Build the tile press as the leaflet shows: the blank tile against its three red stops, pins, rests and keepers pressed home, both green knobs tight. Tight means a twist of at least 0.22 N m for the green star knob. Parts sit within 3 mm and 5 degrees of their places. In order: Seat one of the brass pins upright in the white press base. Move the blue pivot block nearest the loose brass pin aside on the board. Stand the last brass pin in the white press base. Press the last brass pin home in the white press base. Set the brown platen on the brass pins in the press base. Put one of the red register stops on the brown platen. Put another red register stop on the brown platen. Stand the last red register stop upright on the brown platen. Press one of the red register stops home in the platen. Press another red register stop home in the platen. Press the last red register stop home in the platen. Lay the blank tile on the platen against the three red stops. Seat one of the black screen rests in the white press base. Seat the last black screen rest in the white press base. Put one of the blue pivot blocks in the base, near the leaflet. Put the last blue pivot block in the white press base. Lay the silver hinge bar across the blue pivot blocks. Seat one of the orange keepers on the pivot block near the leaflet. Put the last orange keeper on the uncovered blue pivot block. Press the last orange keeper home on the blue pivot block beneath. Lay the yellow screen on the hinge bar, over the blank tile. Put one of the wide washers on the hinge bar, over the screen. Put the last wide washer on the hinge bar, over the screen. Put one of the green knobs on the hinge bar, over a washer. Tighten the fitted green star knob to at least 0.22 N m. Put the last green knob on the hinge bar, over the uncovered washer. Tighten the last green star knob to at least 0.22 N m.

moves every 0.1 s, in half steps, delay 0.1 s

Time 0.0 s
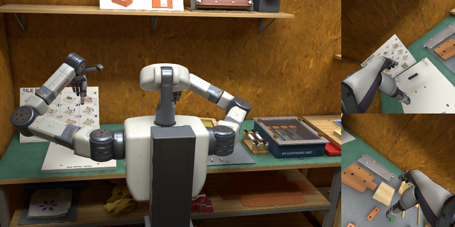C521 R504651695500600500484500599096t515488623i521606624m504606625r487607622l472604602e581635645 L398631657500600500517500401096t515512623i521394624m504394625r487393622l472396602e361630578

hold
Lm500502500
Li498500500m500519499r500511501l500502501
Li496500500m500544485r500542494l502524507
Li495500500m501555462r502564467l506554496
Lm502542456r503552448l507561468
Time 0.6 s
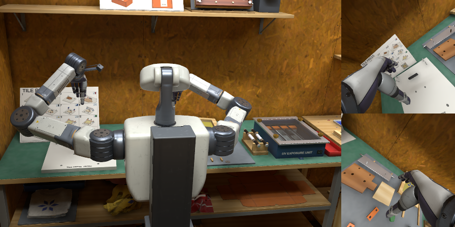C521 R504651695500600500484500599096t515488623i521606624m504606625r487607622l472604602e581635645 L398631657500600500517500401086t515512623i518395624m504427618r487422620l473410608e361630578

Li498500500m502518468r502523455l504538454
Lm501504487r501503476l502512463
Lm501501494l500500483
Lm500500496r500500497
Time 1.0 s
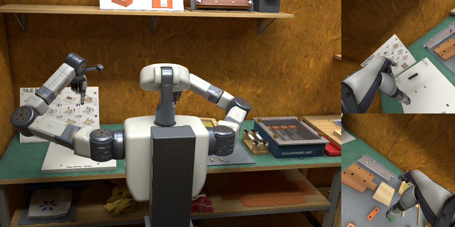C521 R504651695500600500484500599096t515488623i521606624m504606625r487607622l472604602e581635645 L398631657500600500517500401071t515512623i516395624m506456578r490460569l478461563e361630578

R500496500 L500496500r500500498
R500488500e500488500 L500488500m500500498e500488500
R500474500e500474500 L500474500e500474500
R500462500e500462500 L500462500e500460500
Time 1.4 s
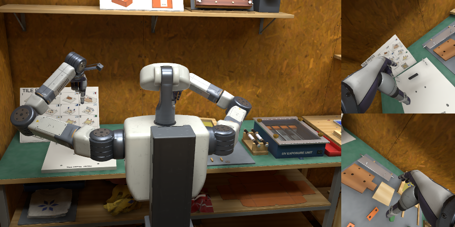C521 R504650695500600500484500599096t515488623i521606624m504606625r487607622l472604602e581634645 L398629657500600500517500401072t515512623i516395624m506456575r490460566l478462560e361629578

R500452500e500452500 L500452500e500454500
R500444500e498448501 L500444500e502450504
R500444500e498448501 L500444500e502450504
R500450500e500452500 L500450500e501452502
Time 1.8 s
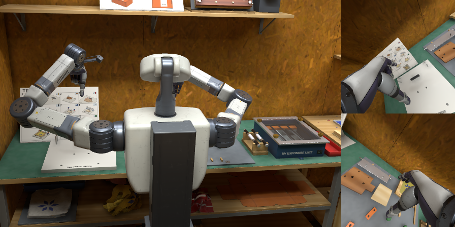C521 R504640695500600500484500599096t515488623i521606624m504606625r487607622l472604602e581625645 L398620657500600500516500401072t515512623i516395624m506456574r490460566l478462560e361621578

R500454500e500454500 L500454500e500454500
R500454500e500454500 L500454500e500454500
R500452500e500454500 L500452500e500454500
R500456500e500456500 L500456500e500456500
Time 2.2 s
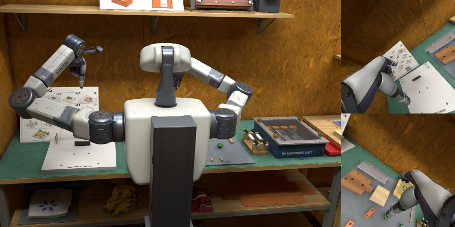C521 R504630695500600500484500599096t515488623i521606624m504606625r487607622l472604602e581616645 L398610657500600500517500401072t515512623i516395624m506456574r490460566l478462560e361611579

R500460500e500458500 L500460500e499458498
R500460500e500458500 L500460500e499458498
R500456500e500456500 L500456500e500456500
R500456500e500456500 L500456500e500456500
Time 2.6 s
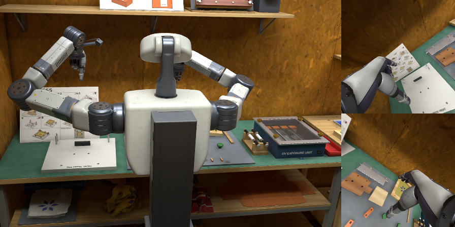C521 R504622695500600500484500599096t515488623i521606624m504606625r487607622l472604602e581607645 L398602657500600500517500401072t515512623i516395624m506456574r490460566l478462560e361603579

R500458500e500458500 L500458500e500458500
R500460500e500458500 L500460500e500458500
R500456500e500456500 L500458500e500456500
R500456500e502456499 L500456500e499456498
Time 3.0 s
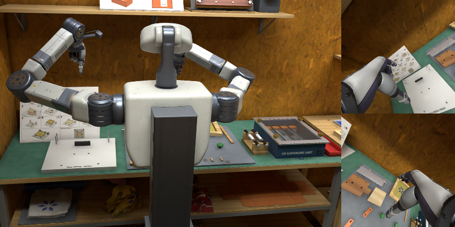C521 R504614695500600500484500599096t515488623i521606624m504606625r487607622l472604602e581599645 L398594657500600500517500401072t515512623i516395624m506456574r490460566l478462560e361594579

R500462500e502460499 L500462500e498460496
R500474500e504470498 L500474500e497468495
hold
R500498500
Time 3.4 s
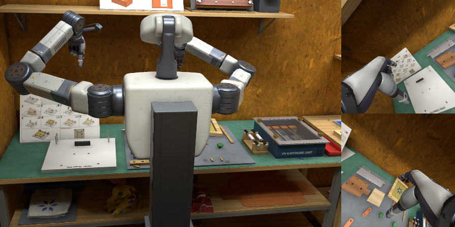C521 R504607695500600500484500599096t515488623i521606624m504606625r487607622l472604602e581591645 L398587657500600500517500401072t515512623i516395624m506456574r490460566l478462560e361587578

hold
hold
hold
hold
L511520499501510502500t500489501i500511501
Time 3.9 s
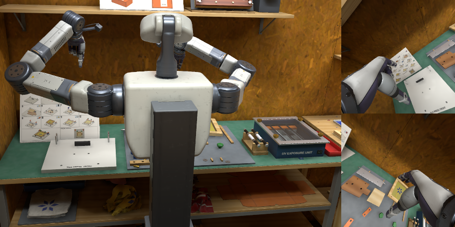C521 R504607695500600500484500599096t515488623i521606624m504606625r487607622l472604602e581591645 L398587657500600500517500401072t515512623i516395624m506456574r490460566l478462560e361586578

L523544497501520502500t500488501
L538570496502530504500t500487501i500513500
L549582494504536503500t500490496i499513489
L561588491505542504500t500489490i500514484
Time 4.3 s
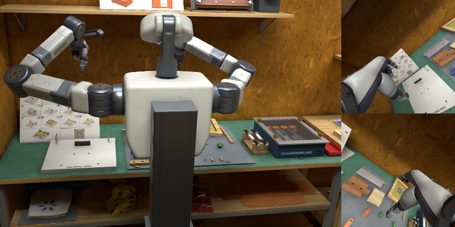C521 R504607695500600500484500599096t515488623i521606624m504606625r487607622l472604602e581591645 L402594657499600501505501400054t515500624i516407625m506456574r490460566l478462560e360589576

L563588487505544504500t501487483i501511484
L567588485505544504500i502509492
L567588485504542503500t501491491i501504497e497522486
L569588484504542503500t499496497i500504500
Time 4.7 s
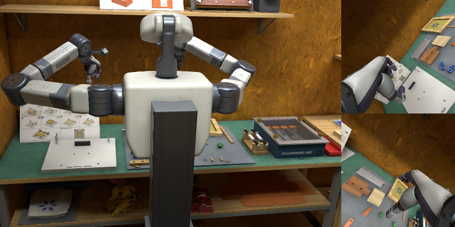C521 R504607695500600500484500599096t515488623i521606624m504606625r487607622l472604602e581591645 L413611655496600504477503403030t516485610i516423608m506456574r490460566l478462560e359596572

L568586482504542503500t500497499
L567588478505544504500i500502500l501499499
L568590475505544504500t501495499i501506498m500500498r500500497l501499498
L567590476505544504500t500499499i500501499m499500500r500500499l501500500
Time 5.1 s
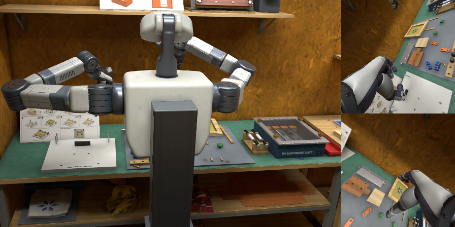C521 R504607695500600500484500599096t515488623i521606624m504606625r487607622l472604602e581590645 L427629651495600508450505413024t516481607i516427608m506456574r490460566l478461560e359601571

L566592474502542504500t500499500i500498500m500500501r500500501
R500500500 L563594474502542504500m500500501r500500501l500500501
L562596472505542504500
L560596468505542504500
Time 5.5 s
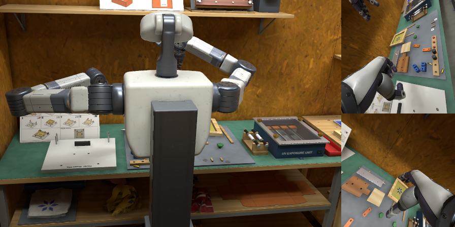C521 R504607695500600500484500599096t515488623i521606624m504606625r487607622l472604602e581590645 L439647646495599512427504431022t516479606i517427607m506456574r490460566l479461560e360609573

L559598466505544504500
L555602467504544503500e518540517
L551604468504542503500e522540520
L548606468505542504500
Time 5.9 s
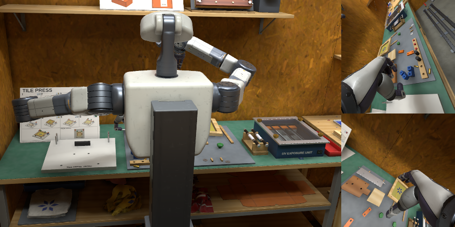C521 R504607695500600500484500599096t515488623i521606624m504606625r487607622l472604602e581591645 L451666640496599516411504455022t516479606i517427607m506456574r490460566l479461560e364617576

L547606469505542504500
L540606470505542504500
L534602471502540504500
L525586475502534504500
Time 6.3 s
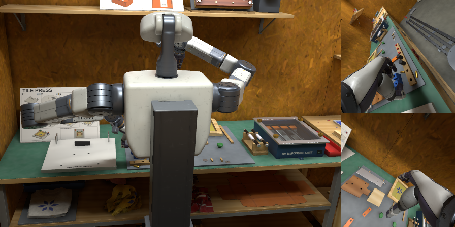C521 R504607695500600500484500599096t515488623i521606624m504606625r487607622l472604602e581591645 L460686635498598519402502482022t516479606i517427607m506456574r490460566l479461560e368626580

L518562483504524503500
L510534493503514501500
L503512496
hold
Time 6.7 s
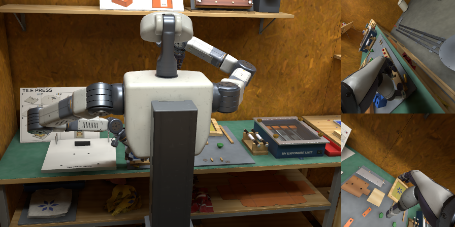C521 R504607695500600500484500599096t515488623i521606624m504606625r487607622l472604602e581591645 L464700631500598521400500500022t516479606i517427607m506456574r490460566l479461560e372631583

hold
L500500500
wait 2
L501506502489500501500
L501514502478500501500
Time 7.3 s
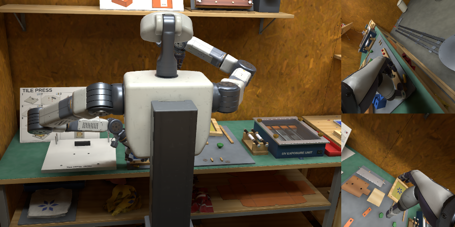C521 R504607695500600500484500599096t515488623i521606624m504606625r487607622l472604602e581591645 L464700631500598521400500500022t516479606i517427607m506456574r490460566l479461560e372631583

L499518503470502500500
L499518503470502500500
L499518503479502500500
L500520500489500501500
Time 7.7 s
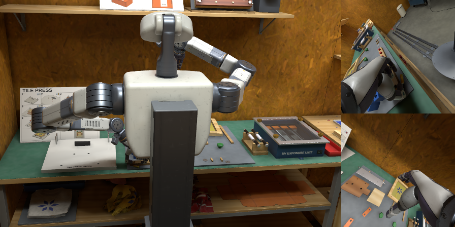C521 R504607695500600500484500599096t515488623i521606624m504606625r487607622l472604602e581591645 L464703630500600505400500501022t516479606i517427607m506456574r490460566l479461560e375632587

L499522498
L499522498
L500516500
hold
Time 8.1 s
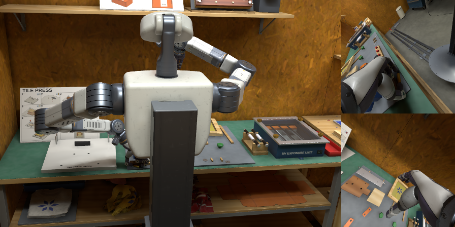C521 R504607695500600500484500599096t515488623i521606624m504606625r487607622l472604602e581591645 L464707630500600500400500501022t517479606i517427607m506456574r490460566l479461560e377634588

hold
Lt500495500i500504501
hold
Li500504501
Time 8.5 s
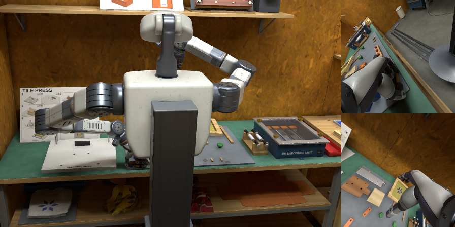C521 R504607695500600500484500599096t515488623i521606624m504606625r487607622l472604602e581591645 L464708630500600500400500501021t517478606i517428607m506456574r490460566l479461560e377634588

Lt500498500i500505500
hold
Lt500498500i500505500
Lt500501500i500501500
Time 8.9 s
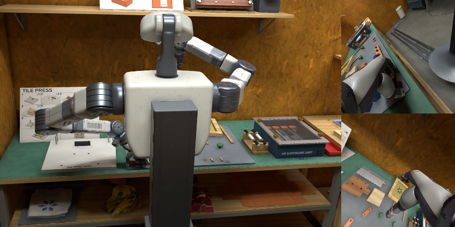C521 R504607695500600500484500599096t515488623i521606624m504606625r487607622l472604602e581591645 L464708630500600500400500501014t517474607i517433607m506456574r490460566l479461560e377634588

Lt500499499i500502499m500500498r500500499l500500499
Lt500498499i501503499m500500497r500500497l500500497
Lt500496499i501504499m500500497l501500497
Lm500500497r500500497
